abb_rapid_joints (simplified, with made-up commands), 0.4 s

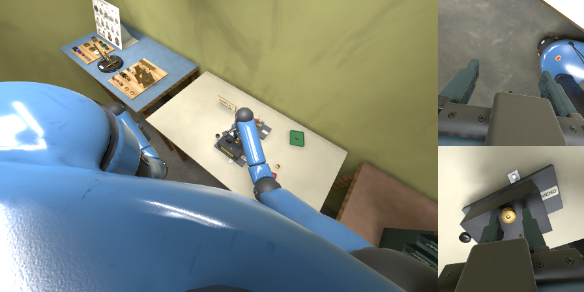R joints -35 24 80 0 -104 67, 492 68 115, 0 -1 -100, -54 -84 1, 35. L joints 60 15 95 0 -110 -60, 300 597 122, 0 0 -100, 0 -100 0, 94. Torso joints 801. Base. Camera 88 24 855, 40 16 -90, 38 -93 0
T_ROB_R: MoveAbsJ [-34.7,24.2,79.5,-0.5,-103.9,67.1], v10, fine, tool0;
T_ROB_R: g_MoveTo 34.8;
T_ROB_L: MoveAbsJ [60.0,14.7,95.0,0.0,-109.7,-59.9], v10, fine, tool0;
T_ROB_L: g_MoveTo 94.0;
Set_torso [801.1];
Set_base [0.0,0.0,0.0];

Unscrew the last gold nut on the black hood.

T_ROB_R: MoveAbsJ [-35.0,24.5,75.8,0.0,-100.4,69.0], v50, fine, tool0;
T_ROB_L: MoveAbsJ [60.0,14.8,94.9,0.0,-109.7,-60.0], v10, fine, tool0;
Set_base [0.1,0.0,0.0];
